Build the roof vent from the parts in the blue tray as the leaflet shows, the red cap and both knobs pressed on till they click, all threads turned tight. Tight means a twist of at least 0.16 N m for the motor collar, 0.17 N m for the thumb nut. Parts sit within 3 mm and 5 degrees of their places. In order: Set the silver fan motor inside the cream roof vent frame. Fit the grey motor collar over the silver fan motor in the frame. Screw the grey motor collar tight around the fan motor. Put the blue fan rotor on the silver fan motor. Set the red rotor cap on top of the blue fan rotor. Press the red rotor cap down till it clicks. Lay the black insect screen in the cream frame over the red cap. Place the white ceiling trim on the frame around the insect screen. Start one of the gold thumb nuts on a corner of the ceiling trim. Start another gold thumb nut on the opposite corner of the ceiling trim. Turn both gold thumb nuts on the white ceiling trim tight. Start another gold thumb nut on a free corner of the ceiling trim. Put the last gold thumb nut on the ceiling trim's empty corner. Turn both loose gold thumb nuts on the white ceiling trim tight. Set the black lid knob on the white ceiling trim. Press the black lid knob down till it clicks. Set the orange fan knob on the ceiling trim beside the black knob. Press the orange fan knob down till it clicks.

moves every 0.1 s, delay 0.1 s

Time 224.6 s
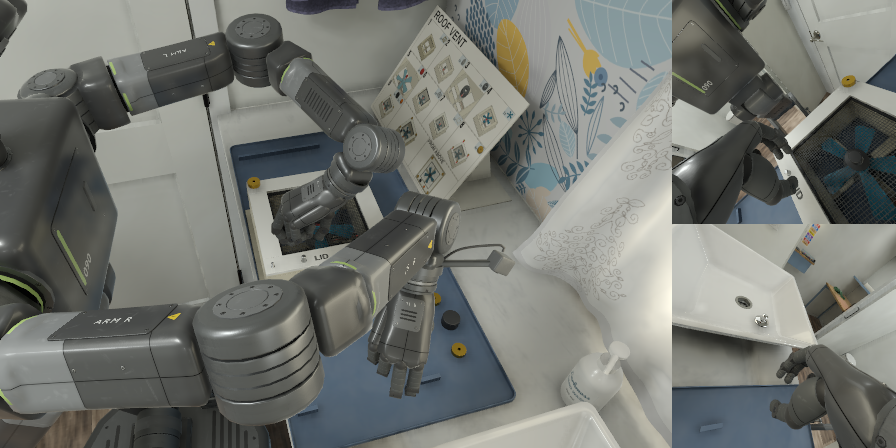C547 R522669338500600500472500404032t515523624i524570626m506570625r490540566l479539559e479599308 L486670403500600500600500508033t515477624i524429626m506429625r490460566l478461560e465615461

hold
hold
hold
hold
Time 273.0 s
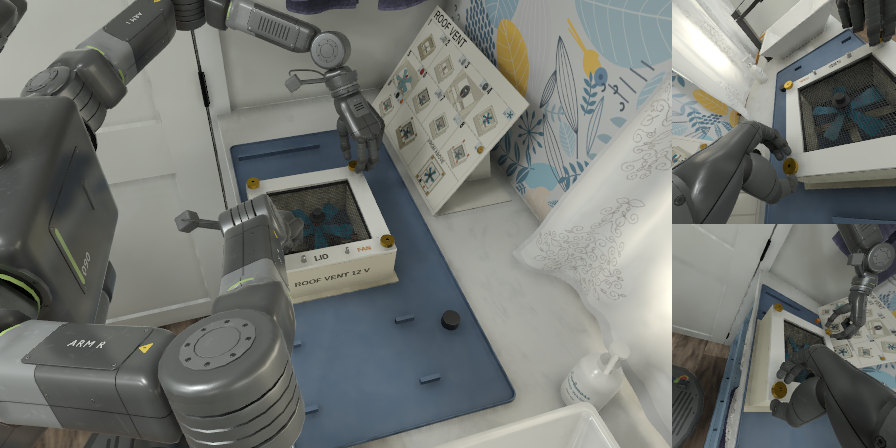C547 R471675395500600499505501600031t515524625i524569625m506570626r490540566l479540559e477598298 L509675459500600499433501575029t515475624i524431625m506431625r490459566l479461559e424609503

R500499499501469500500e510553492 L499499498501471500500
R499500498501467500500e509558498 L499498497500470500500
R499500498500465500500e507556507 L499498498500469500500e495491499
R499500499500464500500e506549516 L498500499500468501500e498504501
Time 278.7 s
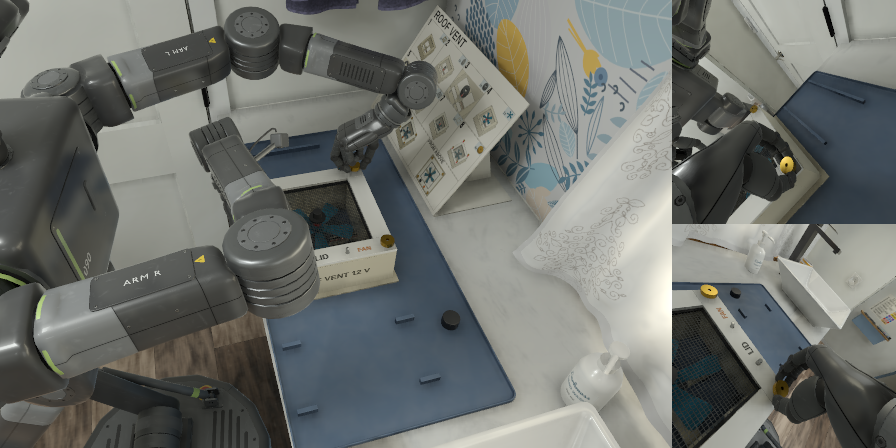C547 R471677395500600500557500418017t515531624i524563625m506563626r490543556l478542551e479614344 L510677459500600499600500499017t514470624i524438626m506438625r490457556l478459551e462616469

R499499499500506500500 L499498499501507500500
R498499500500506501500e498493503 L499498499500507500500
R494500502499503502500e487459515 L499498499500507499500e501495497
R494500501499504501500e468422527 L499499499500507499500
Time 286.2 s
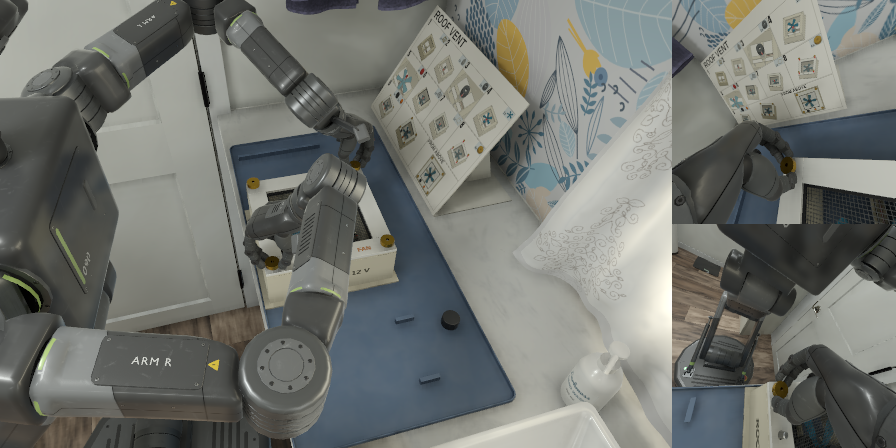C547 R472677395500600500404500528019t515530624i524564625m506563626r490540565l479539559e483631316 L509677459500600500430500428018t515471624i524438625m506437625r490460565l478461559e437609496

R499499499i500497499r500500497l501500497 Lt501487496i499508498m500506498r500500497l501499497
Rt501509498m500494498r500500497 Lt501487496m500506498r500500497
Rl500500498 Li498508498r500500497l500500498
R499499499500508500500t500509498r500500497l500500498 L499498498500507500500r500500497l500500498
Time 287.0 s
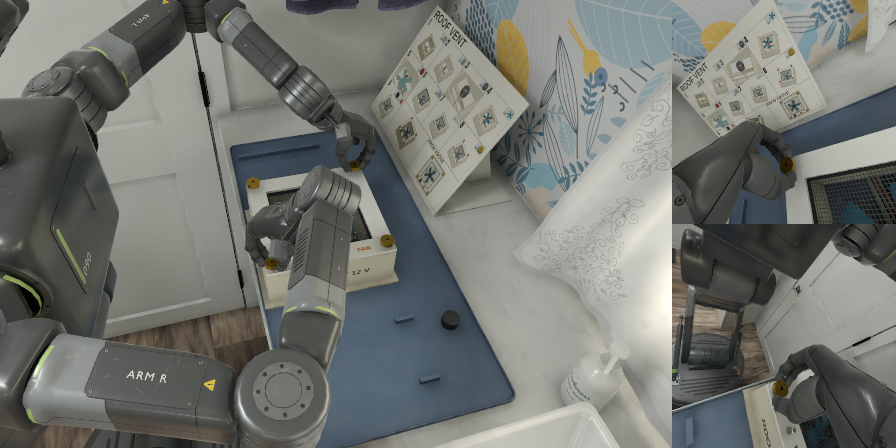C547 R472677395501600499425501566017t514531624i524563625m507563625r490541557l479540552e482630305 L509677459500600500406500466017t515469624i524438626m506437625r490459557l478459553e428610502

R499499499501545500500t502510497i499496499r500501499l500501499e493487467 L498499499500546499500r500499499l500499498e474501512
R499499499501540500500t503512496m499493497e495478478 L498499499500541499500
R498499499501537500500t503510497m499494498r500501499l500501499 L498499499500538500500
R498499499501535500500t502509498i499497500m500495498r500501499e496477488 L499499500500537500500r499499499
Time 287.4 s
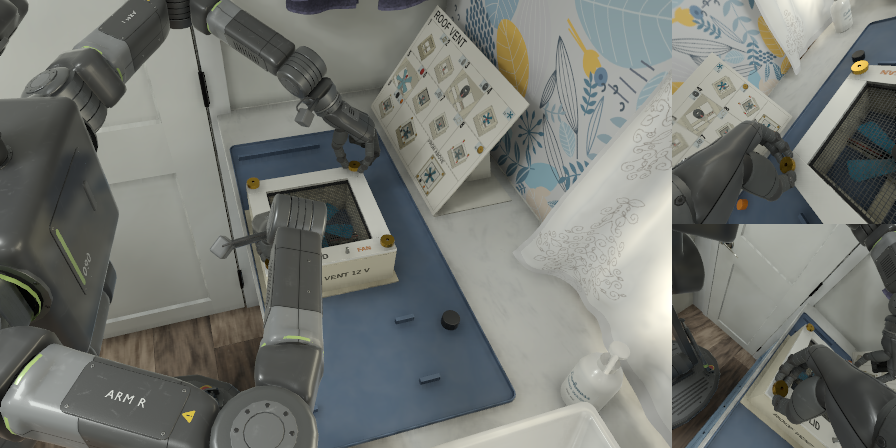C547 R472677395501600500474501597017t515531624i524563625m506563625r490542556l478541551e480623295 L509677459500600501403500526017t515469624i524438626m506437625r490458557l478458551e420611505

R498499499501534500500r500502499e498476495 L499498499499536500500e502511501
R498499499500535501500i499497499 L499498499499536500500e506520500
R498500499500538501500 L499499499500539500500
R499499499500540500500t502511497i499496499m500494498 L499498499500542499500
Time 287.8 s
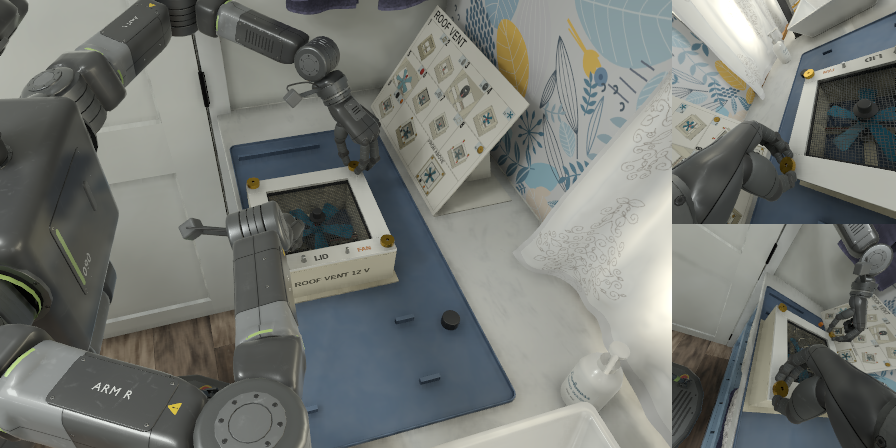C547 R471677395500600500524500597017t514531624i524563625m506563625r490543556l478542551e479616294 L509677459500600500429500570017t516470624i524438626m506437625r490458556l478458551e423617505

R499499499500545500500t503512497m500493498 L499498499500546499500e525523488
R499499499500550500500t503513496i499495498m499492497 L499499499500552500500
R499499500500554500500i499494498 L500499499500555500500
R499499500500555500500t502512496e508504556 L500499499501556499500
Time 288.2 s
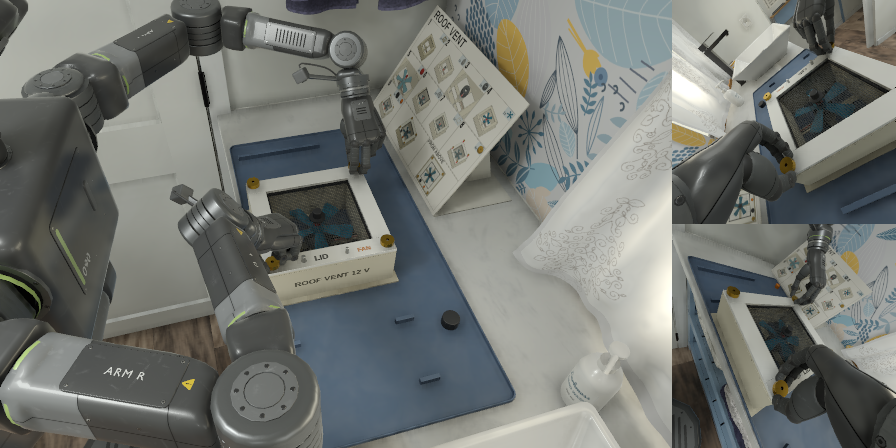C547 R471677395499600500579500561016t515532624i524563625m506562625r490543556l478542551e482618306 L509677459500600499491501600017t516470624i524438626m506437625r490458556l478458551e436624498

R499499500499556499500 L499499499501557499500e546498462
R499499500499556499500e500489562 L499499499501558500500
R499499500499555500500e494475558 L500498498501557500500
R499499499499555500500e492484551 L500498498502556500500t499487497r500499500
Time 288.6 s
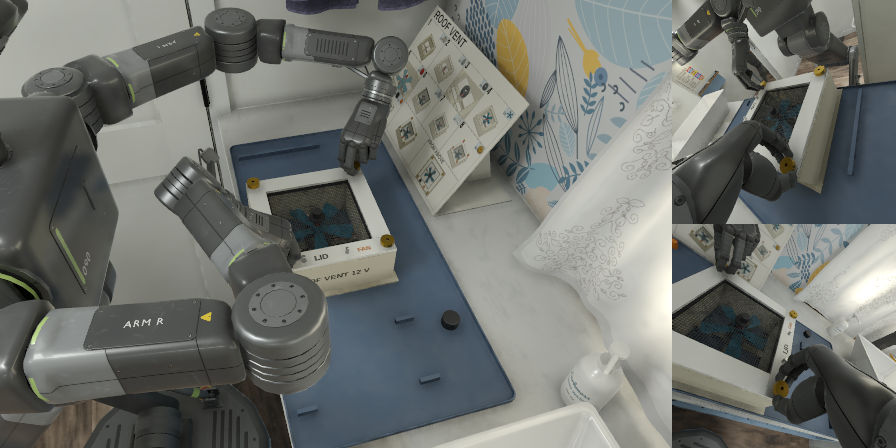C547 R471677395500600501599500489016t514531624i524563625m505562625r490543556l478542551e482614329 L510677459500600498565501576017t516470624i524439626m506438625r490458556l478458551e453623482

R499498499499554500500 L499499498502555499500e526489464
R499498499499552500500e493508532 L500498498502554499500e518479470
R499498499499541500500e494500524 L500498498502543500500e512477477
R498498499499525500500 L500498499501526500500
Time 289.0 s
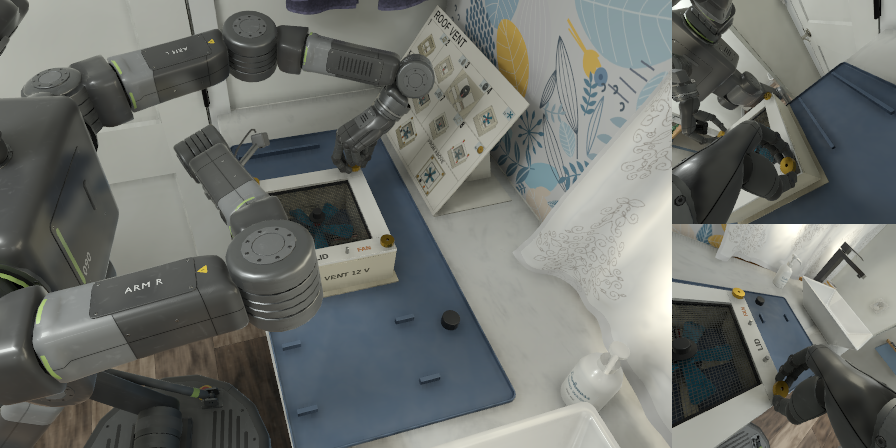C547 R471677395501600500570500428016t514531624i524563625m505562625r490543556l478542551e480615342 L510677459500600499599500515017t516471624i524439626m506438625r490457556l478458551e461617470

R499498499500513501500e497496507 L499498499501513500500
R499499499500508501500 L499499499501508499500
R499498499500506500500t502509498i499498499m501495498 L499499498502507499500
R498498499499506500500t503510497i499497499 L499498499501506499500
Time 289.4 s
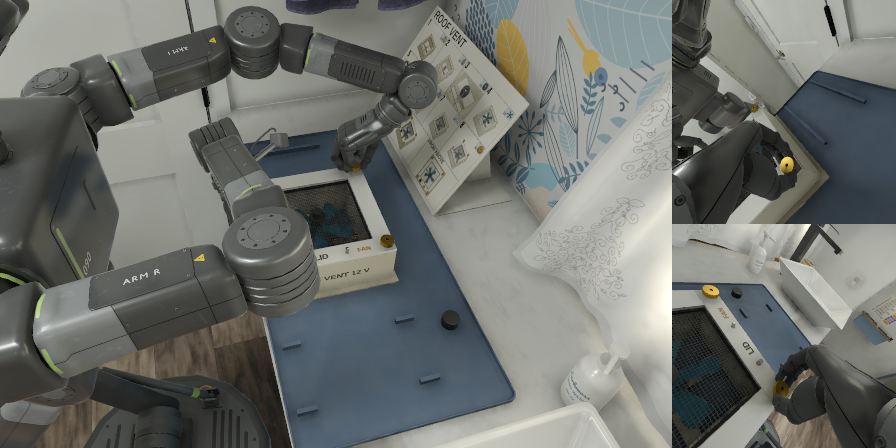C547 R471677395501600500559500419017t514531624i524563625m506562625r490543556l478542551e479614344 L510677459500600499600500500017t516470624i524439626m506438625r490457556l478458551e462616469

R499499499500506501500t502509498e498499505 L499498499501506499500
R499499499500506501500 L499499499501507499500
R497499500500505501500e496486506 L499499498501507499500
R492500502498503502500t502511497m500493497e482449520 L500498498501507500500
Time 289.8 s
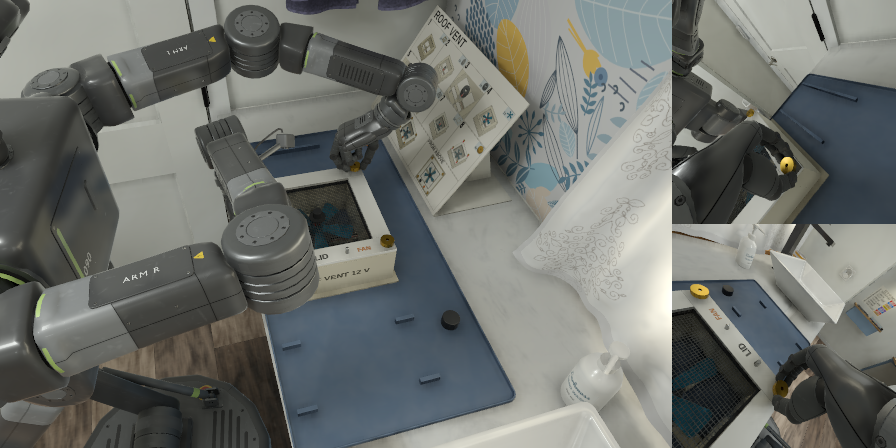C547 R471677395500600500552500414017t515531624i524564625m506563625r490543556l478542551e478612345 L510677459500600499600500491017t516470624i524439626m506438625r490457556l478458551e462615469

R494500500499504501500t502509497m500494497e463417531 L499498499501507500500
R500498498501507499500t501509497i498492498m499492497e457422527 L499498499501506499500
R502498497502506499500t500510497i498491498m499491497e472458516
Rt500509498i499493499m500493498
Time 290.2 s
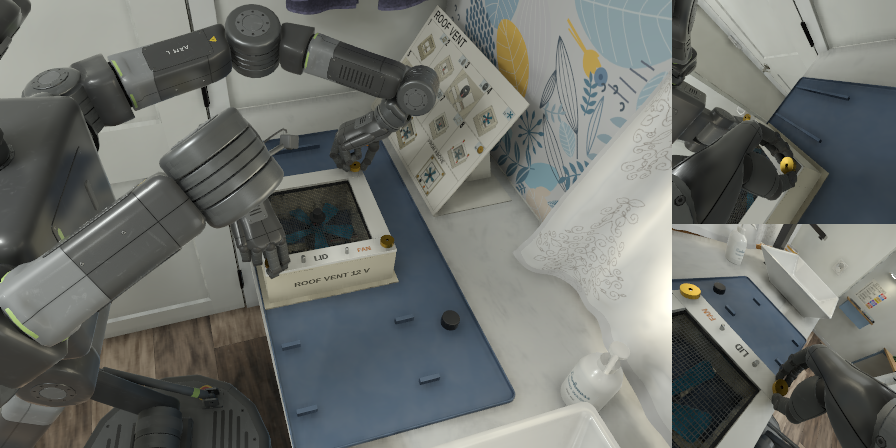C547 R471677395500600500545499411017t516532624i524564625m506563625r490543556l478542551e465585355 L510677459500600499599500484017t516471625i524439626m506438625r490457556l478458551e462615468

Rt500507498i499495499m500494498 L499499499
Ri499496499m500495498 Lt498486495i499506498
Rt500507498i499497499m500496498 Lt498489496i499505498m500504498
Rt500503500i500499500m500499500 Lt499496499i500502499m500501499
Rt501500500i500501500m500501500e504506498 Lt500500501i500499500m500499500
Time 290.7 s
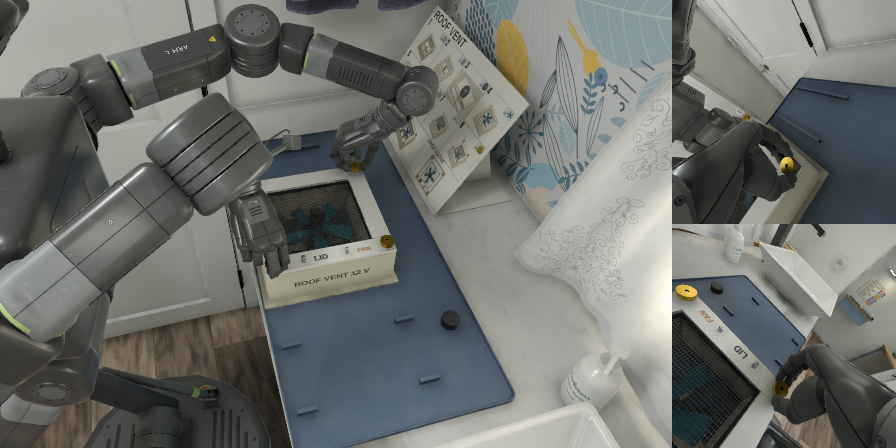C547 R471677395500600500545500411018t515530624i523564625m506563625r490543556l478542551e465585355 L510677459500600499599500484018t515471624i524439625m506438625r490457556l478458551e462615468

Rt500499500i500501500m500501500 L499498499t500501500m500499500
Rt500498500i500502500m500502500 Lt500501500i500498500m500498500
Rt500498500i500502500m500503500 Lt500502500i500498500m500497500
Rt500496500i500504500m500505500r500499501l500500501 Lt500504500i500494500m500495500r500500501l500500501
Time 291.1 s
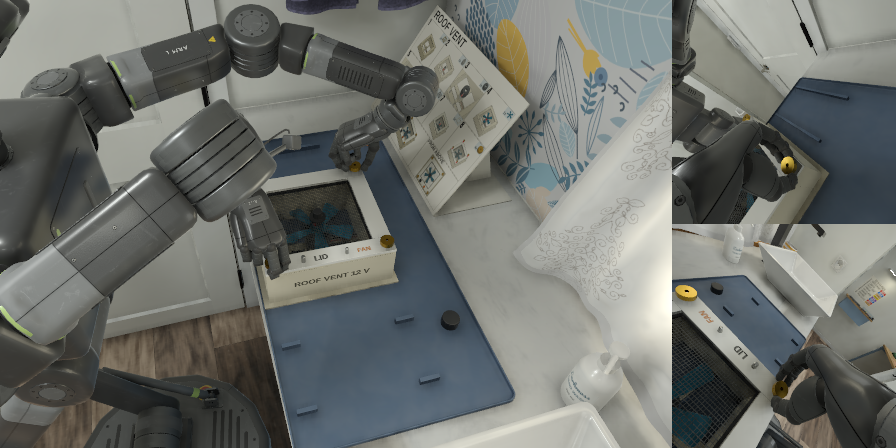C547 R471677395500600500545500411023t515528624i524566625m506565626r490543556l478542551e466586354 L510677459500600499599500484023t515473625i524436626m506436625r490457556l478458551e462615468

R499499499r500498504l500498504 Lr500502503l500501504
Rr500499503l500499503 Lt500501500m500497501r500503504l501503504
Rr500498506l501498505 Lr500502507l500501504
R499499499500499500500r500499504l500500503 L499499499500498500500m500499500l500500503
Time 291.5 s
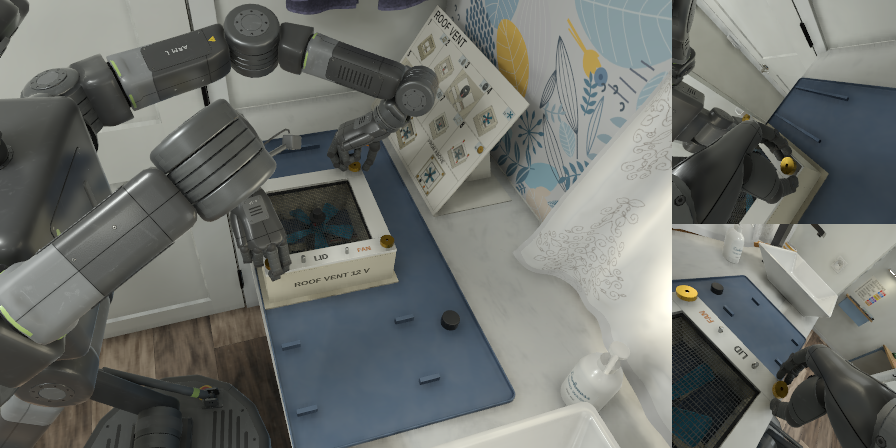C547 R471677395500600500545500411029t515525624i524569625m506569626r490541560l478540555e466586354 L510677459500600500599500484030t515476625i524431626m506431626r490460561l478461555e462615468

R499498499500487500500r500500504l500500503e508507492 L499497499500487500500r500500504l500500503
R499496499500471500500r500500502e517515481 L499496499500473500500r500500502
R499495498500455500500r500500502l501500502e527527467 L499495499500459500500r500500502l501500502e496504508
R499495498500445500500r500500502e532540456 L499495499500449500500e490503517
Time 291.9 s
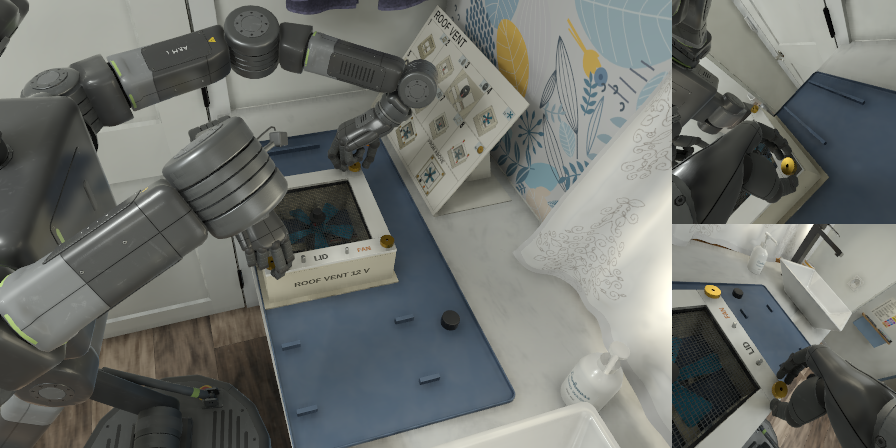C547 R471676395500600499574500433029t515525624i524569625m506569626r490541564l478540558e472591346 L510676459500600500598500518030t515476625i524431626m506431625r490460565l478461558e461616470

R499496498501442500500r500500502e528540450 L499496500500445500500l501500501e483502528
R499498499501441499500l500499501e517519449 L498497500500444500500e476501537
R499499499501440499500 L498498500500444500500
R498499499500439499500 L497498500499443500500
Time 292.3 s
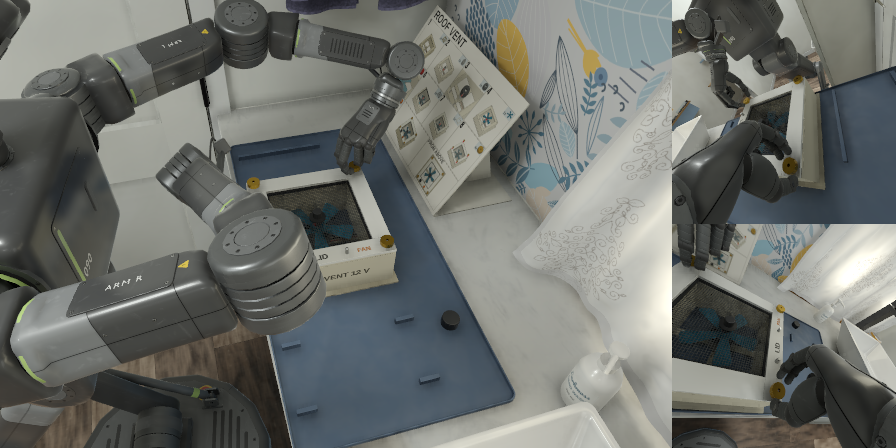C547 R471675395500600500600500510029t515525624i524569625m506569626r490541566l478539560e480601326 L510675459500600501557499582030t515476625i524431626m506431625r490460566l479461559e452616483

R499499498500439500500e498498439 L498498499499443499500e457495542
R499499498500441500500 L498498499500444499500
R500498498501446500500e491496454 L499498498500449499500
R500499498501453501500 L498499498499456499500e464493523
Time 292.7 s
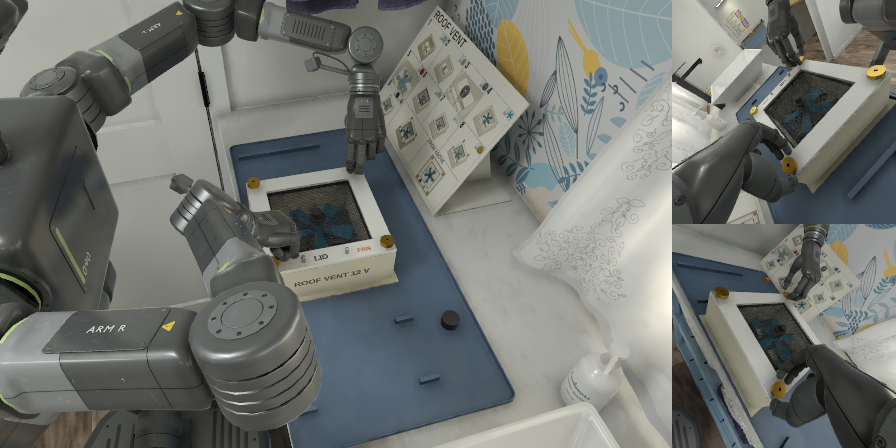C547 R471675394501600499561500580029t515525624i524569625m506569626r490541566l478539560e479600304 L509675459500600501483499599030t515476625i524431626m506431625r490460566l479461559e435614498

R501499499500458501500 L498498499499461499500
R501499500501463501500 L499498499499466500500
R501499500501468500500 L499499499500470500500
R501498500501471500500e503515493 L499499498500472500500e485489505
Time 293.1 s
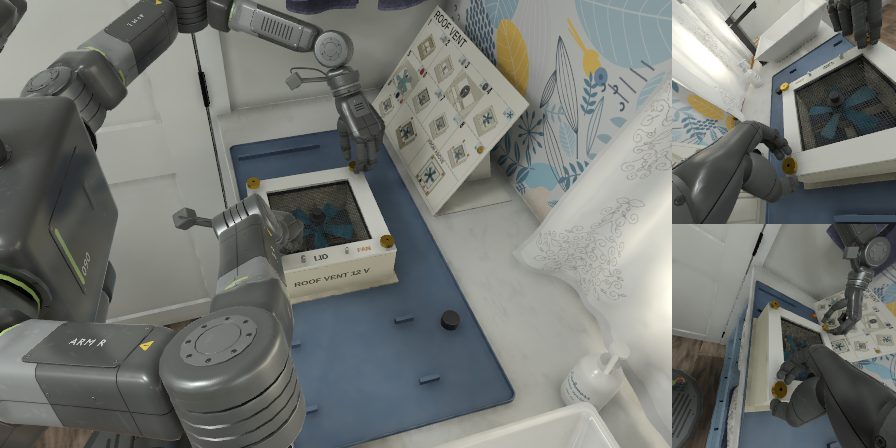C547 R471675395500600499511501599029t515525624i524569625m506569626r490541566l478539560e476596299 L509675459500600500438500579030t515476625i524431626m506431625r490460566l479461559e425611503

R501498499501471500500e508540489 L499499498500473500500
R500499498500468500500e511558491 L499499498500471500500
R500499498500466500500e509559499 L499498498500469500500e493486500
R499499499500465500500e507555509 L498497498500469500500e494495501
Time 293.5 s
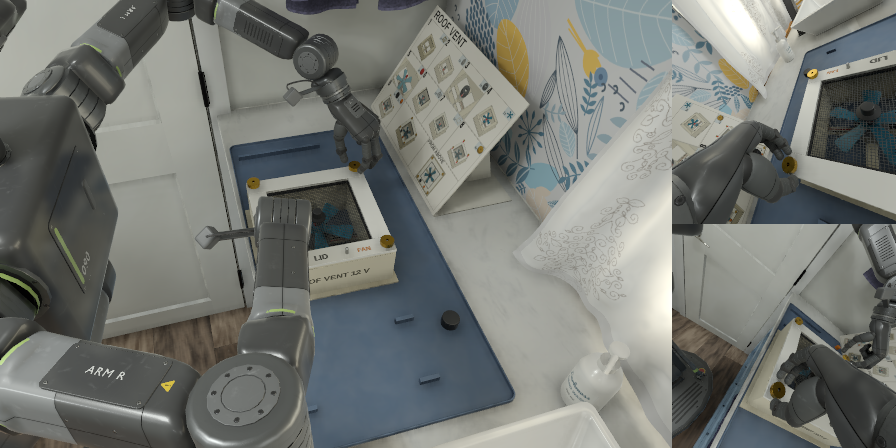C547 R472675395500600500469500595029t515525624i524569625m506569626r490541566l478539560e480615296 L509674459500600500412500548030t515476625i524431626m506431625r490460566l479461559e421604504

R498502499500464500500e506547518 L497501499500467501500e499508501
R499499500500462499500 L499497499500464500500e503510501
R500502499500459499500 L500499499500461499500e508515500
R500503499500459500500 L501499500500456499500
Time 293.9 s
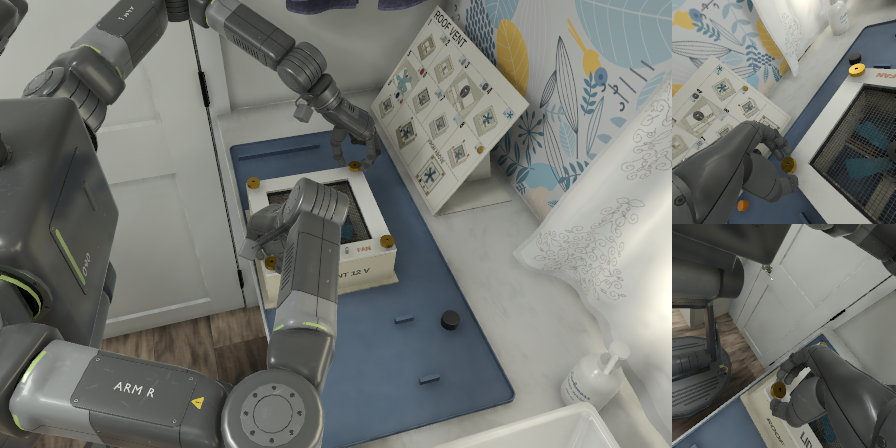C547 R471676395500600500424501565029t515525624i524569625m506569626r490541566l478539560e482628305 L509675459500600500400500500030t515476625i524431626m506431625r490460566l479461559e422608504

R500503499500460500500 L501501499500450500500
R499502499500469500500 L501502498500450500500
R499501499500484500500 L500503497501456500500
L499502498501468500500
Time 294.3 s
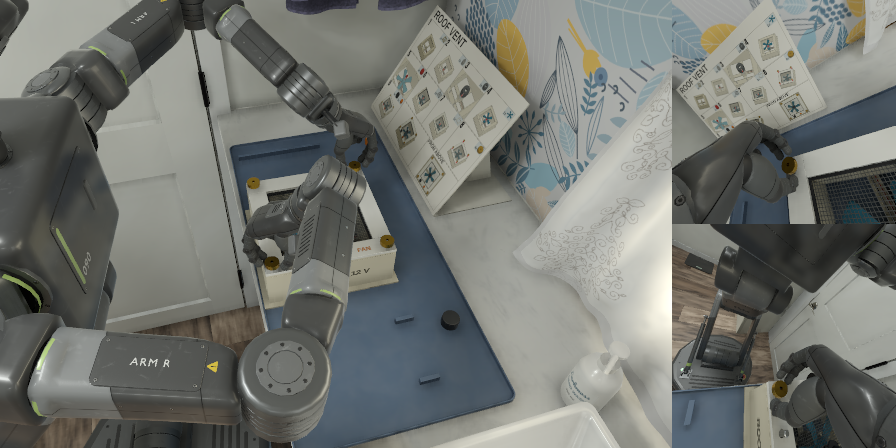C547 R472677395500600500404500528029t515525624i524569625m506569626r490541566l478539560e483631316 L509676459501600499421500438030t515476625i524431626m506431625r490460566l479461559e434608498

L498500498501484500500
hold
hold
hold
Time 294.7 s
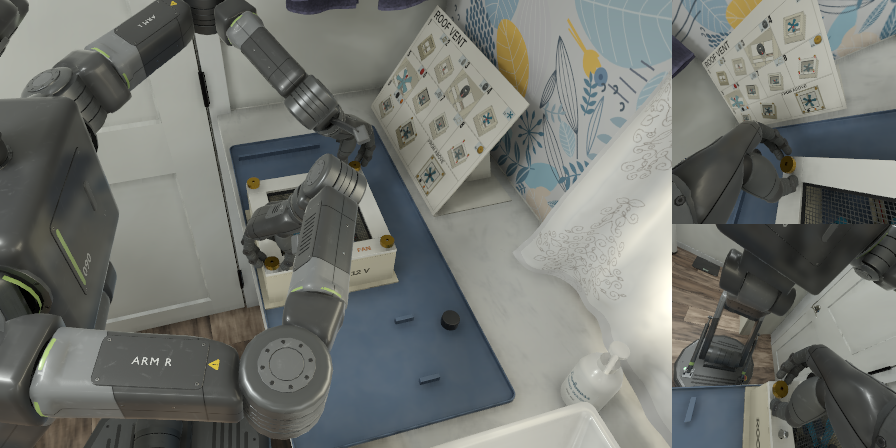C547 R471677395500600500404500528029t515525624i524569625m506569626r490541566l478539560e483631316 L509677459501600500431501428030t515476625i524431626m506431625r490460566l479461559e437608495

hold
hold
R500499498t500505500i500495500m501495500 L501498498t500494500i500506500m500505500
hold
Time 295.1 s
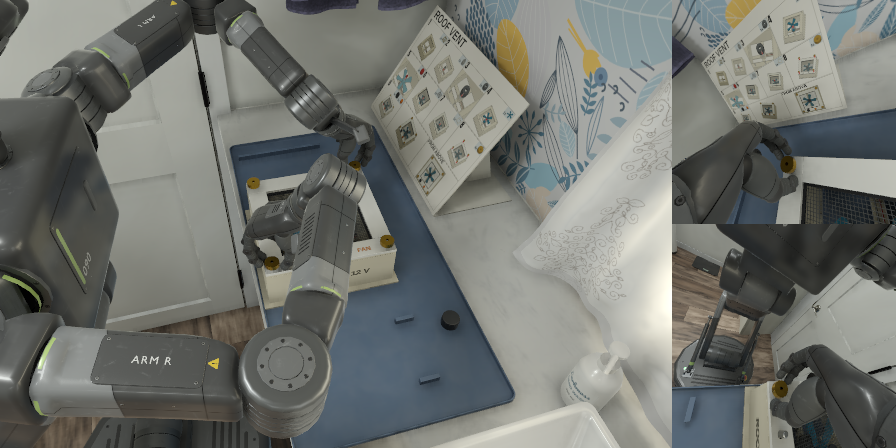C547 R472677395500600500404500528027t515526624i524568625m506568626r490541566l478539560e483631316 L509677459500600500431500428027t515474625i524432626m506432625r490460566l479461559e438608495

R499499498t500505500i500495500m500494500 L500499499t500494500i500506500m500505500
Rt500504500i500495500m500499500 Lt500496500i500504500m500505500
Rt500503499i500498499m500498499r500500499 Lt500495498i499503499m500502499r500500499
R500499498500502500500t500508497i499497498m500495497r500500497l501500498 L499499499500502500500t500490496i499504498m500503498r500500497l500500498
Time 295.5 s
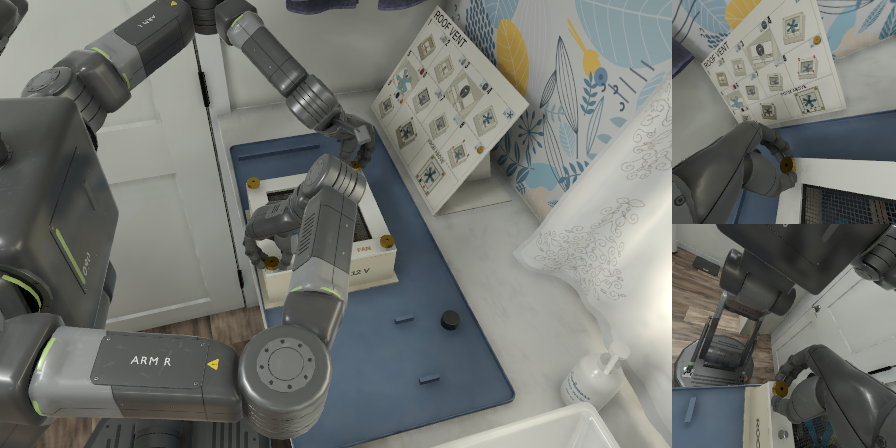C547 R472677395500600500404500528019t515530625i524563626m506565626r490541566l478539560e483631316 L510677459501600500431501428018t516470625i524438626m507436626r490460566l479461559e438608495

R500499499500513500500t501508497 L499499499500514500500t501486495i499506497m499505497
R499499499500528499500i499496499r500500497l501501497e498497474 L499499499500529500500i499506498r500500497l501500497
R499499499500542499500t501508498m499494498r500500497 L499498499500543500500m500505498r500500497
R499499498501549499500t501506498l501500497e494490459 L499498500500551500500r500500497l501499498e465506521
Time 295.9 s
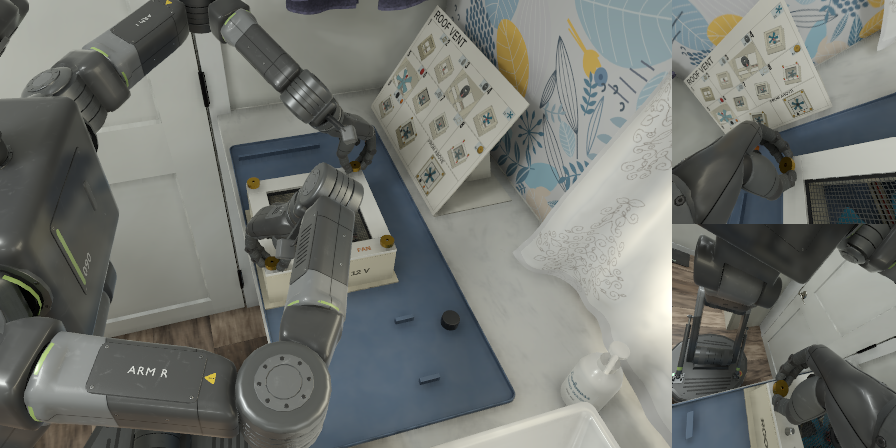C547 R472677395501600499419501559018t515531623i523564625m506564625r490541562l479540557e482630307 L510677458500600500410500457016t516469624i524438625m506436624r490460562l479460556e430610500

R499498498501547500500t501508498r500500497l500500498 L499498500500549499500t500487497r500500497l500500498e471501515
R499498499501541500500t501510498i499495499l500500498 L499498500500544499500r500500497l500500498
R500499499501538500500t501511497i499494498m500494498r500500497l500500498e495476482 L500498500499540500500
R500499499501536500500t501509498i499495499l500501498 L500498500499538500500t499488496r500499497l500499498
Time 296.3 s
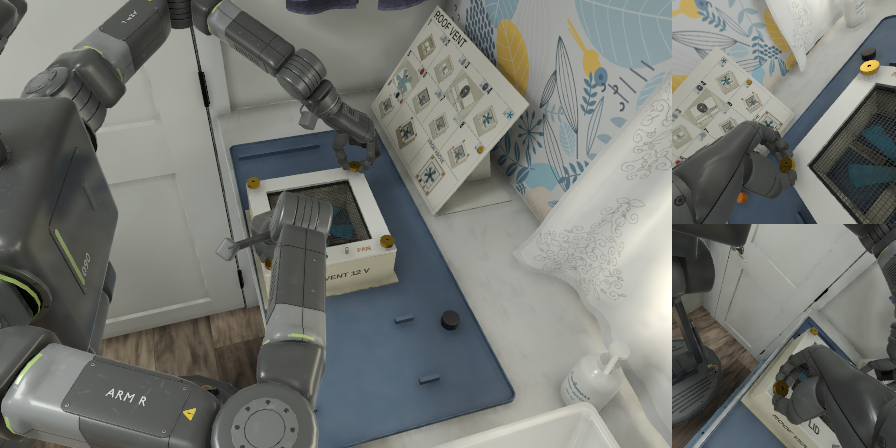C547 R471677394500600500468501595017t515532624i523563625m506563625r491541559l479540554e480623295 L509677459499600500402499519016t517468624i524438625m506436624r490460559l479460553e421611505

R499498499501535500500t501506498i500496499m501496499r499501498l500501498 L500498499500536499500
R499499499500535500500e498496496 L501498499500536499500
R499499499500537500500i499496499r500501499l500501499 L501498499499538499500t498488496r500499499l500499499e508521500
R499499498500539500500t501508498r500501499l500501499 L501498499499540499500
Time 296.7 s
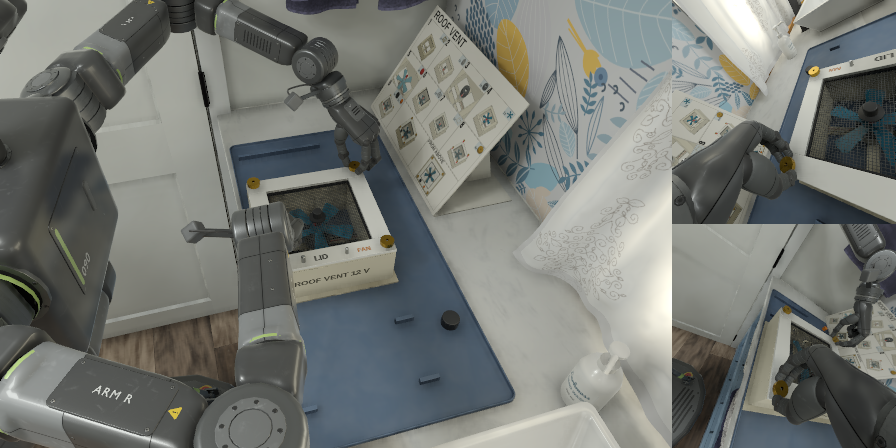C547 R471677395500600500517500599018t515531624i524563625m507564625r490541557l478541552e479619293 L510677459500600500424500565016t516468624i524438625m506436624r490459557l478459552e422615505

R499500499500542500500t501507498 L499499500500543500500e521530491
R499499499500547500500t501508498i499495499r500501499 L499498499500549500500i499507498m500506498r499498499
R500499499500552500500t502509497i499494498m499494497 L500498499500554500500
R500499499500555500500t502510497i499493498m499493497 L500498499500557500500e545505469
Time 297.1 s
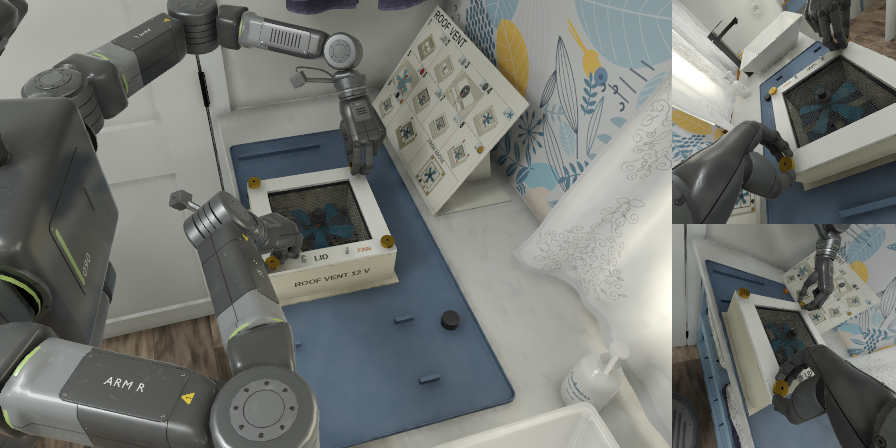C547 R471677395500600500573500569017t515532624i524564625m506564625r490542556l478542551e482622303 L510677459500600500481500598016t516468624i524438625m507435625r490457556l478458551e434624499

R500499499500555500500m500494498 L500498498500557500500
R499498499500555499500t501511497e503495559 L500498498500557500500e545496458
R499499499500555499500m500496499e498472559 L499498498501557500500
R499499499499555499500e492462557 L499498498501557500500
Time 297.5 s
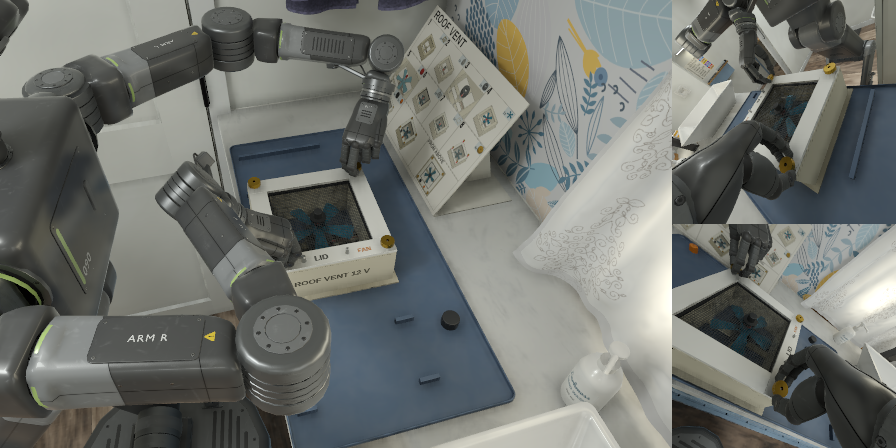C547 R471677395500600501600500498017t515531624i524562625m506563625r490542556l478542551e483619326 L510677459501600499557500582016t515468624i524438625m507436625r490457556l478458551e452623484

R500498499499554500500e492482546 L499498497501556500500e530494459
R500498499500553500500e493502535 L499498497501554500500e524483464
R500499498500549500500e494502527 L499498497502550500500e515476472
R499498498500533500500 L499497497502535500500
